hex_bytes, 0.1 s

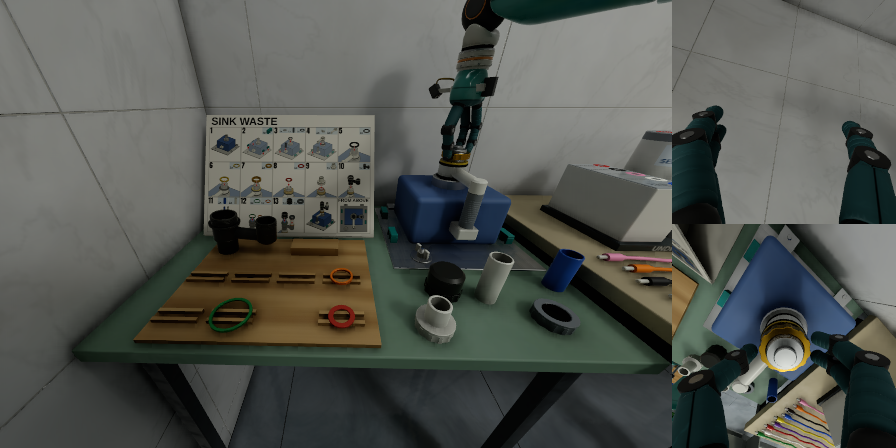R 266 93 517, 3 100 -1, 75 -2 66, 59, tips 0 -38 145, 12 37 147, -12 38 147. L -145 -621 118, -77 10 63, 20 97 10, 126, tips 0 75 145, 12 -74 147, -12 -74 147. Base. Head -27 29. Camera 280, 0 48 88, 100 0 0

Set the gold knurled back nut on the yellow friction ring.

8028017F980A80A55A877800800800800800800800800800800800800800800800000800800800800800800800800800800800800800800
